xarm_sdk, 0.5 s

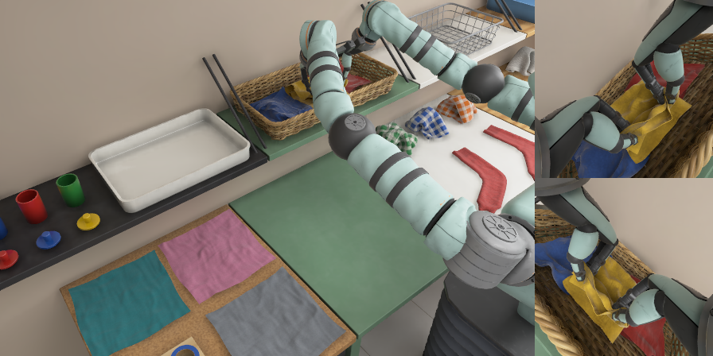R 680 -5 404, -14 19 -97, 98 13 -12, 0, tips 12 32 105, 19 41 105, 4 41 106. L 687 75 403, -14 -15 -98, -98 16 11, 0, tips 13 -28 105, 18 -39 104, 2 -38 105. Base. Camera -146 796 1028, 64 -42 -65, -58 -81 -4
right.set_servo_cartesian([680.4, -4.9, 403.6, -173.2, -12.0, 96.3])
right.set_gripper_position(0)
right.move_thumb(11.5, 31.9, 105.1)
right.move_index(19.1, 40.9, 105.1)
right.move_middle(4.3, 41.3, 105.9)
left.set_servo_cartesian([686.6, 75.0, 403.4, 173.4, -10.0, -98.3])
left.set_gripper_position(0)
left.move_thumb(13.2, -27.6, 104.6)
left.move_index(17.6, -38.7, 104.3)
left.move_middle(2.3, -37.7, 105.4)
base.move(0.0, 0.0, 0.0)

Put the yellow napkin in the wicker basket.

right.set_servo_cartesian([670.2, -5.8, 388.8, -169.6, -11.7, 95.5])
right.set_gripper_position(3)
right.move_thumb(15.4, 53.7, 95.8)
right.move_index(15.8, 27.6, 99.3)
right.move_middle(4.3, 33.8, 102.0)
left.set_servo_cartesian([678.2, 74.1, 388.5, 169.6, -9.8, -97.6])
left.move_thumb(14.5, -48.0, 97.2)
left.move_index(15.7, -25.8, 98.4)
left.move_middle(3.9, -31.6, 101.9)
base.move(0.1, 0.0, 0.0)
